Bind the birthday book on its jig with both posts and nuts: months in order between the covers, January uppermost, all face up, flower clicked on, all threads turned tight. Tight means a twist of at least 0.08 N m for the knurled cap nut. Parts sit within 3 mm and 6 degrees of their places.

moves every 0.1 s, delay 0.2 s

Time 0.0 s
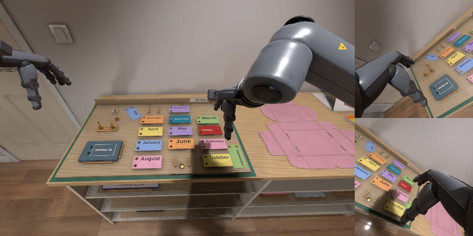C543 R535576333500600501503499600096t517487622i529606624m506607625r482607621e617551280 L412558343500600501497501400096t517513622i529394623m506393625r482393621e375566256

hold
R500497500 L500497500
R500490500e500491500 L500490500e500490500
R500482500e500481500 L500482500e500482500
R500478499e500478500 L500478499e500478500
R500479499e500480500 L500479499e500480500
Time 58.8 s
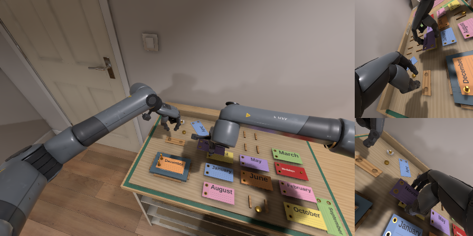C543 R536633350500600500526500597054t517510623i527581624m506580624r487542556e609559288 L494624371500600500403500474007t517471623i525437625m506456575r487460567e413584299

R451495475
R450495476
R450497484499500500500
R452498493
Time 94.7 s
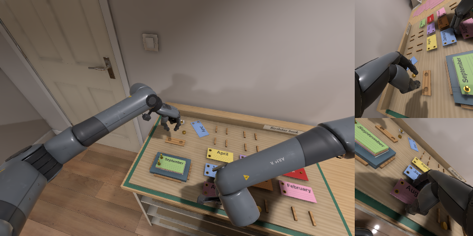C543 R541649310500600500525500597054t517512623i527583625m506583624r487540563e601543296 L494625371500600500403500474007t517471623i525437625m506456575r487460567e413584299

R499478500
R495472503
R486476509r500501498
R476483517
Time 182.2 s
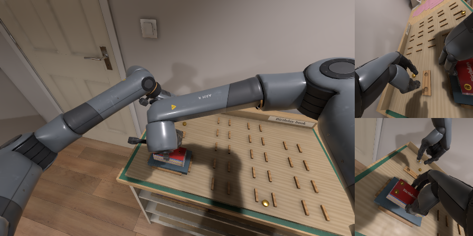C543 R494620338500600500527500596052t516513623i527581625m506581624r486543556e570537310 L494608371500600500403500475007t517471623i525437625m506456575r487460567e412577302

Rt500499500i500501500m500501500
Ri500501500
Rt500498500i500502500m500502500
Rt500498500i500502500m500502500
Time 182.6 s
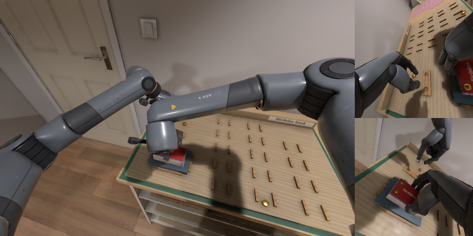C543 R494620338500600500527500596054t517511623i527582625m506582624r486543556e570537310 L494608371500600500403500475007t517471623i525437625m506456575r487460567e412577302

Rt500495500i500504500m500505500
Rt500496500m500504500r500499504
Rr500499505
Rt500499500r500497507
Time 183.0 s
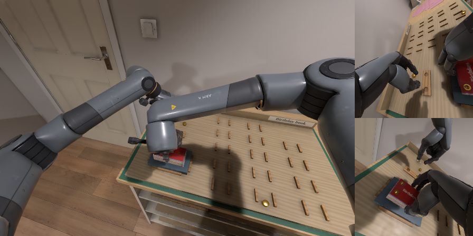C543 R494620338500600500527500596061t517508623i527585625m506586624r486543556e570537310 L494608371500600500403500475007t517471623i525437625m506456575r487460567e412577302

Rr500498507
R500496500r500499505
R501491499r500500503
R501487499
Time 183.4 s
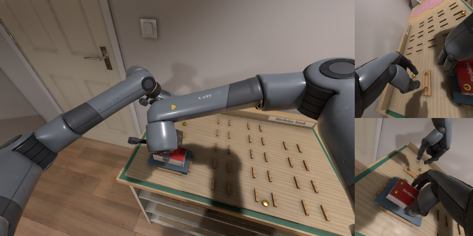C543 R494620338500600500527500596064t516506623i527587625m506587624r487540564e570537310 L494608371500600500403500475007t517471623i525437625m506456575r487460567e412577302

R500485500
R500489500r500500501
R501495500
hold
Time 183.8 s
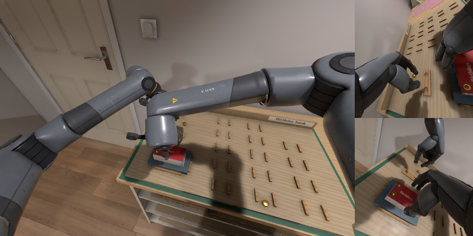C543 R494614338500600500527500596064t516506623i527587625m506587624r487540566e571534310 L494608371500600500403500475007t517471623i525437625m506456575r487460567e412577302

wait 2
Lt500503501i500495501m500500502
Lt499514503i502482503m500497518
Lt499529502i503468501m500480538
Lt500536499i503465498m500448546
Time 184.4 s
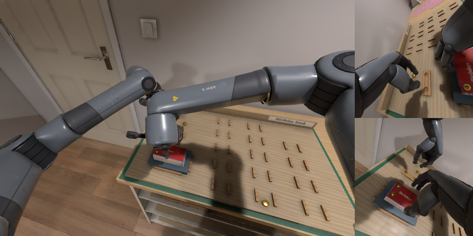C543 R494614338500600500527500596064t516506623i527587625m506587624r487540567e571533309 L494608371500600500403500475008t517471623i525436625m506456575r487460567e412577302

Lt501530496i503474496m500445533
Li501486496
Lm500478500
hold
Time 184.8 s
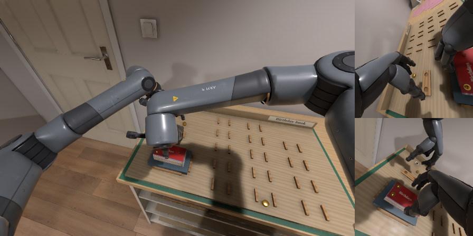C543 R494614338500600500527500596064t516506623i527587625m506587624r487540567e571533309 L494608371500600500403500475070t516501625i528403626m506427620r487460567e412577302

Li500499500
Re504512501
Re509527502
R500500501e512536502
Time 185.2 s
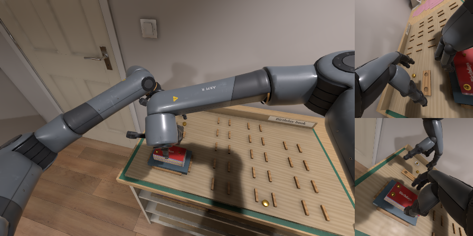C543 R494614338500600500527500596064t516506623i527587625m506587624r487540567e571533309 L494608371500600500403500475096t517513622i529394623m506394625r487460567e412577302

Re510540501
R501500500e508540499 Le500498500
R501500500e508538497
Re505539495
